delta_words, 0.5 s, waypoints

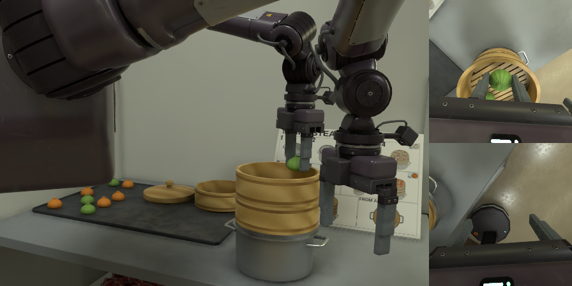R 212 218 571, 0 100 0, 38 0 -93, 110. L 184 170 845, 0 100 0, 41 0 -91, 41. Base. Camera 400, 0 15 99, 100 -1 0

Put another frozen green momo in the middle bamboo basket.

R left 1 away 1 tipaway 0 L down 30 away 2 tipaway 0 close 10 B500500500
